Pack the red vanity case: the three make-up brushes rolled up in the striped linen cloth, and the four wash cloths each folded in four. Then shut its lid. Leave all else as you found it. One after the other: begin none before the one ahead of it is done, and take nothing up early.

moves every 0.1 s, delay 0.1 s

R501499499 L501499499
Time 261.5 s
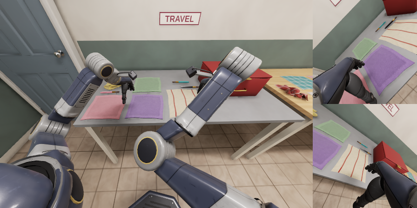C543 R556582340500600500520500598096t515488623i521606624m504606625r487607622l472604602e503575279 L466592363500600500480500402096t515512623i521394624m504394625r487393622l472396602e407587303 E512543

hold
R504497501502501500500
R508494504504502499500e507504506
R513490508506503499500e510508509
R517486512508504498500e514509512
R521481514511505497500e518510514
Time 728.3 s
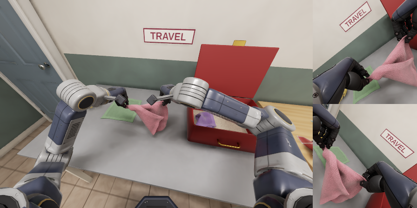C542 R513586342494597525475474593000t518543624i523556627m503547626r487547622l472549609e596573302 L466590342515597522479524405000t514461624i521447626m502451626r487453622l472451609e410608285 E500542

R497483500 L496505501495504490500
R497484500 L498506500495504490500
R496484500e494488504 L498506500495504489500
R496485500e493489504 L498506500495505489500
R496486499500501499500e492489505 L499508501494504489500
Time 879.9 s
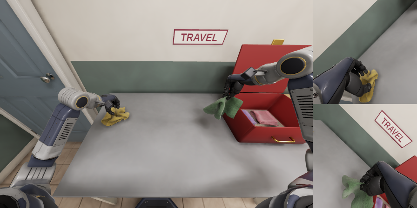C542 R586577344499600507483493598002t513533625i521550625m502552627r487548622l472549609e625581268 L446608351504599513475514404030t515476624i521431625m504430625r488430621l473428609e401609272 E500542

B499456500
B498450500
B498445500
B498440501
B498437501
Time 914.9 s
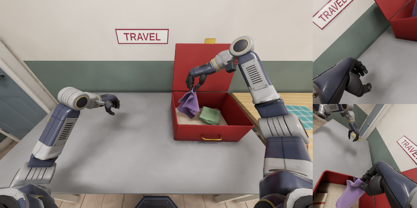C542 R550575360491599505409490541001t515536625i521551626m505553626r487547621l472549610e606573294 L446608351504599513475514404030t515476624i521431625m504430625r488430621l473428609e400610271 E500542

R494469489501510503500
R494470489502510503500
R494476490502508503500
R496483493501506502500
R498492496
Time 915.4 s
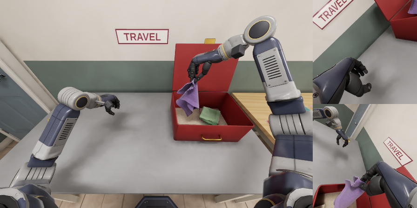C542 R546560355487599510419483556001t515536625i521551626m505553626r487547621l472549610e608568293 L446608351504599513475514404030t515476624i521431625m504430625r488430621l473428609e400610272 E500542

hold
hold
R500499499
hold
hold
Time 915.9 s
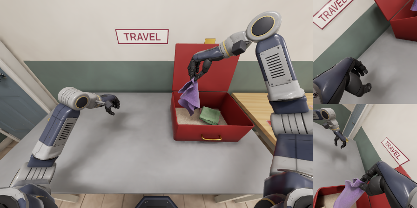C542 R546559355486599510420483557001t515536625i521551626m505553626r487547621l472549610e607568293 L446608351504599513475514404030t515476624i521431625m504430625r488430621l473428609e400610271 E500542

hold
hold
hold
hold
hold
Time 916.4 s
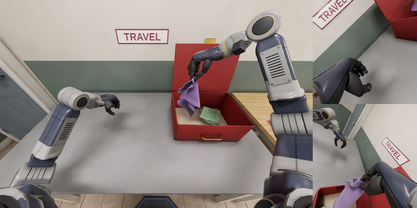C542 R546559355486599510420483557001t515536625i521551626m505553626r487547621l472549610e607568293 L446608351504599513475514404030t515476624i521431625m504430625r488430621l473428609e400610272 E500542

hold
hold
hold
hold
hold
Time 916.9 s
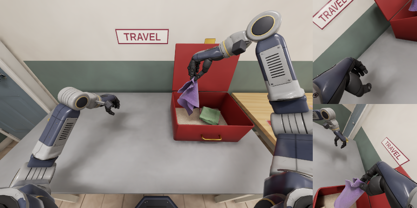C542 R546559355486599510420483557001t515536625i521551626m505553626r487547621l472549610e607568293 L446608351504599513475514404030t515476624i521431625m504430625r488430621l473428609e400610272 E500542

hold
hold
hold
hold
hold
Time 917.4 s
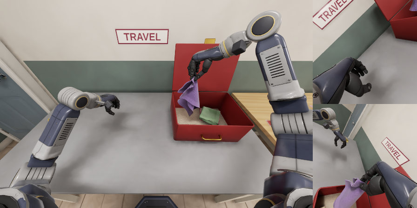C542 R546559355486599510420483557001t515536625i521551626m505553626r487547621l472549610e607568293 L446608351504599513475514404030t515476624i521431625m504430625r488430621l473428609e400610272 E500542

hold
hold
hold
hold
hold
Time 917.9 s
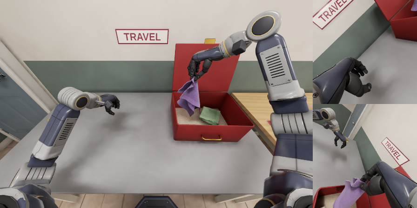C542 R546559355486599510420483557001t515536625i521551626m505553626r487547621l472549610e607568293 L446608351504599513475514404030t515476624i521431625m504430625r488430621l473428609e400610272 E500542

hold
hold
hold
hold
hold
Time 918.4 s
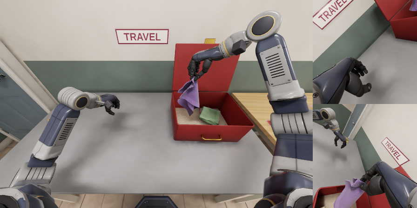C542 R546559355486599510420483557001t515536625i521551626m505553626r487547621l472549610e607568293 L446608351504599513475514404030t515476624i521431625m504430625r488430621l473428609e400610272 E500542

hold
hold
hold
hold
hold
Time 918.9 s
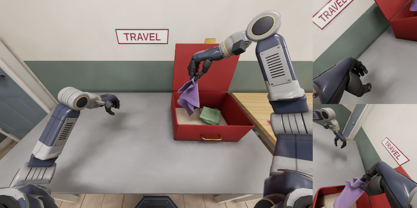C542 R546559355486599510420483557001t515536625i521551626m505553626r487547621l472549610e607568293 L446608351504599513475514404030t515476624i521431625m504430625r488430621l473428609e400610272 E500542

hold
hold
hold
hold
hold
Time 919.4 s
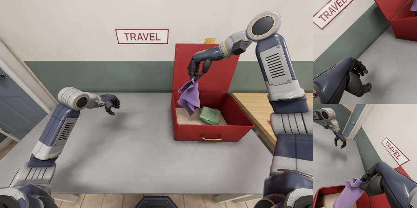C542 R546559355486599510420483557001t515536625i521551626m505553626r487547621l472549610e607568293 L446608351504599513475514404030t515476624i521431625m504430625r488430621l473428609e400610272 E500542

hold
hold
hold
hold
hold
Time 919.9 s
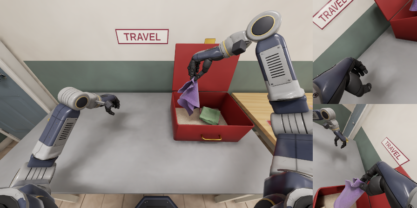C542 R546559355486599510420483557001t515536625i521551626m505553626r487547621l472549610e607568293 L446608351504599513475514404030t515476624i521431625m504430625r488430621l473428609e400610272 E500542

hold
hold
hold
hold
hold
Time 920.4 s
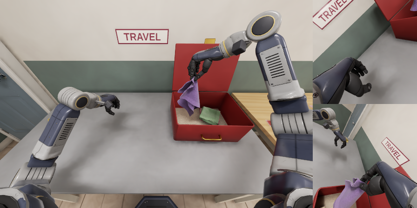C542 R546559355486599510420483557001t515536625i521551626m505553626r487547621l472549610e607568293 L446608351504599513475514404030t515476624i521431625m504430625r488430621l473428609e400610272 E500542

hold
hold
hold
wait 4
R498492496501502501500e503493498 L501498498499500498500t500503500i500497500m500497500r500497500l500497500
R495484493501504501500e502490498 L503496497499500496500
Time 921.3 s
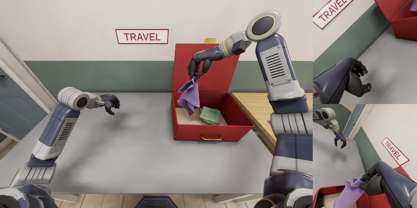C542 R546559355486598510420483557001t515536625i521551626m505553626r487547621l472549610e608566293 L446608351504599513475513404030t515476624i521431625m504430625r488430621l473428609e400610272 E500542

R492478490501507501500e499487501 L504494497498499494500
R488475488502508502500e499485500 L505492497498499492500
R485480488502508503500 L506492496497499491500
R483487489501508503500 L506492496497499491500
R480492490501506502500 L507491497497499491500
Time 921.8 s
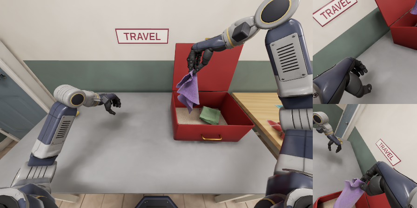C542 R539547350484598515429478567001t515536625i521551626m505553626r487547621l472549610e608559293 L449603350518598508478512403036t515479624i521428625m504428625r488427621l473425609e401609273 E500542

R477497489501505501500 L507492497497499491500
R472499489501505501500 L507492497497499492500
R470499490501505501500m499490495e492490506 L507491496497498492500
R470499490501505500500 L507491496497498491500
R471499491501504500500 L508491496497499491500
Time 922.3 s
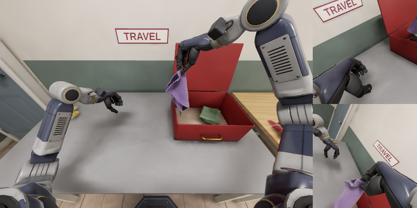C542 R527546345484597518436476573001t515536625i521551626m505553626r487547621l472549610e605556295 L453600348532595504482510402036t515479624i521428625m504427625r488427621l473425609e402609274 E500542

R475500492501504501500 L509491496496498491500
R479501494500504501500 L510489496496498490500
R482505495499503500500 L512488494496498487500
R483509496499502499500 L513487494497497486500
R485513496499502498500e492495504 L514487493497497486500
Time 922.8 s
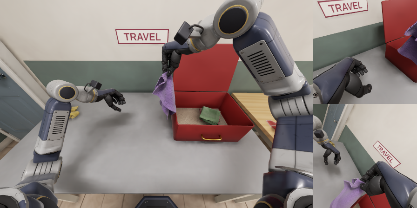C542 R512548342485597519442476578001t514536625i521551626m503553626r487547621l472549610e597551300 L460594346553585498488505401036t515479624i521428625m504427625r488427621l473425609e405612276 E500542

R487517496499502498500 L514487493496497486500
R491519497498502499500 L513489493497497486500
R494520498498502499500 L513490494497497487500
R496522498 L512491495498497490500e504505498
R497524498499500499500 L512491495499498492500
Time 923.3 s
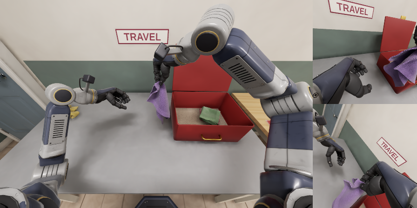C542 R506559341489598517444480581001t514536625i521551626m503553626r487547621l472549610e595553301 L468587343573569497495501400036t515479624i521428625m504427625r488427621l473425609e409615275 E500542

R499526499 L511492495499498492500
R499528499499500499500e504515500 L510493496499498492500
R500524499e504511499 L508495497499498494500
R500516499499500500500 L505497498500499496500
R500507498 L502498498
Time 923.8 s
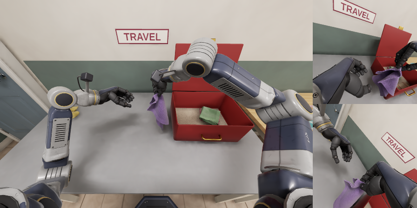C542 R505573341490598515444482581001t514536625i521551626m503553626r487547621l472549610e597560301 L473583341581559499499500400036t515479624i521428625m504427625r488427621l473425609e411618274 E500542

L501499498500500499500
hold
hold
hold
hold
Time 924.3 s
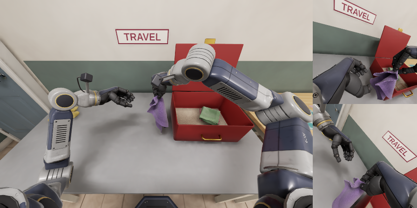C542 R505574341490598514444482581001t514536625i521551626m503553626r487547621l472549610e597560301 L474583341582557499499500400036t515479624i521428625m504427625r488427621l473425609e411619274 E500542

R500500499
hold
hold
hold
hold
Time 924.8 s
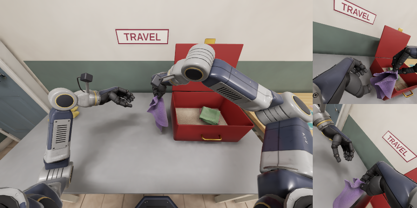C542 R505574341490598514444482581001t514536625i521551626m503553626r487547621l472549610e597560301 L474583341582557499499500400036t515479624i521428625m504427625r488427621l473425609e411619274 E500542

hold
L500499499
hold
hold
hold
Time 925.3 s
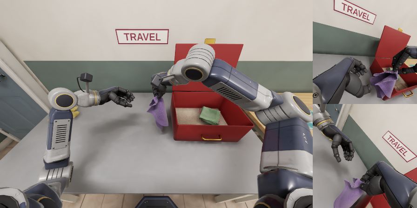C542 R505574341490598514444482581001t514536625i521551626m503553626r487547621l472549610e597560301 L474583341582557499499500400036t515479624i521428625m504427625r488427621l473425609e411618274 E500542

hold
hold
hold
hold
hold
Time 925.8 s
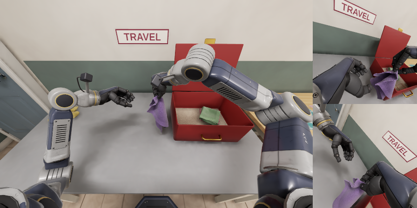C542 R505574341490598514444482581001t514536625i521551626m503553626r487547621l472549610e597560301 L474583341582557499499500400036t515479624i521428625m504427625r488427621l473425609e411618274 E500542

hold
hold
hold
hold
hold
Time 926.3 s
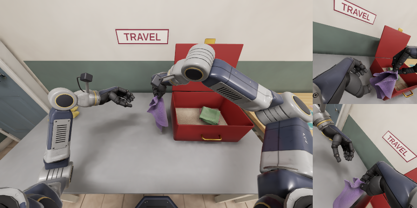C542 R505574341490598514444482581001t514536625i521551626m503553626r487547621l472549610e597560301 L474583341582557499499500400036t515479624i521428625m504427625r488427621l473425609e411618274 E500542

hold
hold
L504502499500501499500
L509505499500503498500
L513507499500505498500
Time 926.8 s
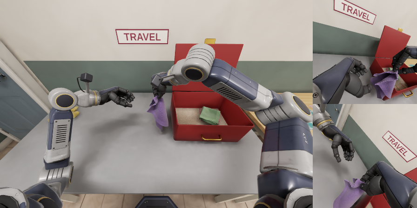C542 R505574341490598514444482581001t514536625i521551626m503553626r487547621l472549610e597560301 L475584341583556498498500400036t515479624i521428625m504427625r488427621l473425609e413620274 E500542

L516509499500506497500
L517510499500506496500
L517510498500506497500
L517510498500505497500
L517510498500504498500
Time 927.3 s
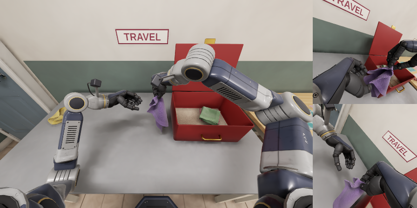C542 R505574341490598514444482581001t514536625i521551626m503553626r487547621l472549610e597560301 L483589341585552489487500401036t515479624i521428625m504427625r488427621l473425609e418624273 E500542

L517510497500502499500
L517510497
L518509496
L517509496
L513507496e502503498
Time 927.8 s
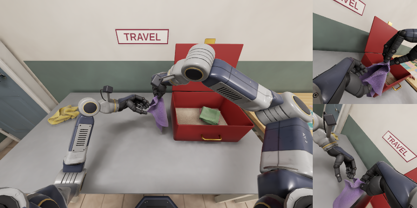C542 R505574341490598514444482581001t514536625i521551626m503553626r487547621l472549610e597560301 L493595340585550486484500401036t515479624i521428625m504427625r488427621l473425609e423627271 E500542

L508504497
L504502498
hold
L500499499
hold
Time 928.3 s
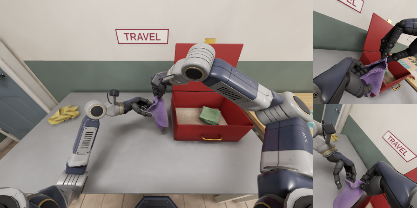C542 R505574341490598514444482581001t514536625i521551626m503553626r487547621l472549610e597560301 L496597339585550486484500401036t515479624i521428625m504427625r488427621l473425609e423627270 E500542

hold
hold
hold
hold
hold
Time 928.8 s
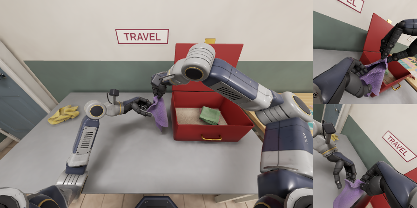C542 R505574341490598514444482581001t514536625i521551626m503553626r487547621l472549610e597560301 L496596339585550486484500401036t515479624i521428625m504427625r488427621l473425609e423627271 E500542

hold
hold
hold
hold
hold
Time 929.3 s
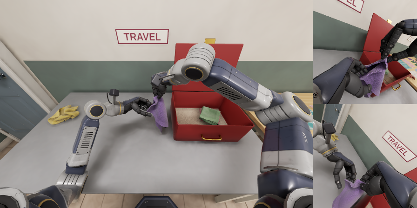C542 R505574341490598514444482581001t514536625i521551626m503553626r487547621l472549610e597560301 L496596339585550486484500401036t515479624i521428625m504427625r488427621l473425609e423627271 E500542

hold
hold
hold
hold
hold
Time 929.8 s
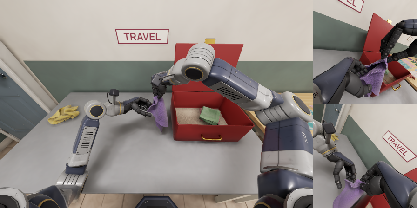C542 R505574341490598514444482581001t514536625i521551626m503553626r487547621l472549610e597560301 L496596339585550486484500401036t515479624i521428625m504427625r488427621l473425609e423627271 E500542

hold
hold
hold
hold
hold
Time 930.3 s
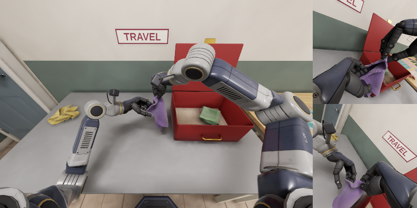C542 R505574341490598514444482581001t514536625i521551626m503553626r487547621l472549610e597560301 L496596339585550486484500401036t515479624i521428625m504427625r488427621l473425609e423627271 E500542

hold
hold
hold
hold
hold
hold
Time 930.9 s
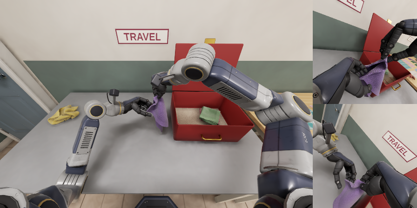C542 R505574341490598514444482581001t514536625i521551626m503553626r487547621l472549610e597560301 L496596339585550486484500401036t515479624i521428625m504427625r488427621l473425609e423627271 E500542

hold
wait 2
L501500498t500495500i500505500m500505500r500504500l500505500
hold
L502500499500501500500t500495500i500505500m500505500r500504500l500505500
L502500499t500496500i500505500m500505500r500504500l500505500
